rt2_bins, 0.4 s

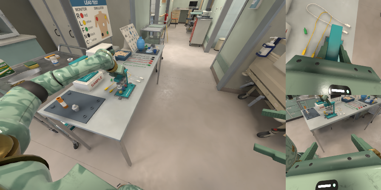R 416 -215 257, 36 82 -44, 93 -32 17, 110. L 641 387 142, 63 7 -77, 10 -99 -1, 35. Base. Camera 186 33 494, 66 28 -70, 39 -92 0

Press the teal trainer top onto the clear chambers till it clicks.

0 128 128 128 128 128 128 0 128 128 123 128 128 128 255 128 128 128
